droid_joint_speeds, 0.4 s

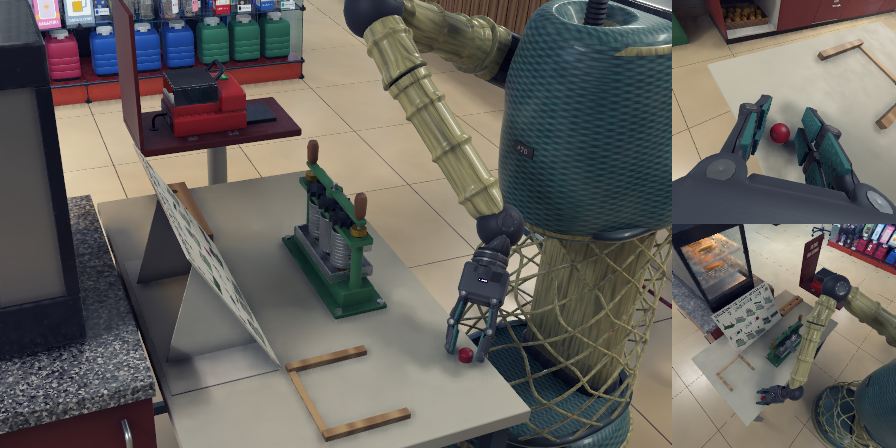R joints 116 -7 56 111 43 49 112, 629 333 31, 60 41 -68, 57 -82 0, 42. Torso joints 543. Base. Camera 1485 1159 969, -48 -71 -51, -84 54 4

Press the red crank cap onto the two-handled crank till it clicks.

[0.01, 0.01, 0.01, 0.01, 0.01, 0.00, 0.00, 0.89, 0.000, 0.000, 0.000, 0.000]
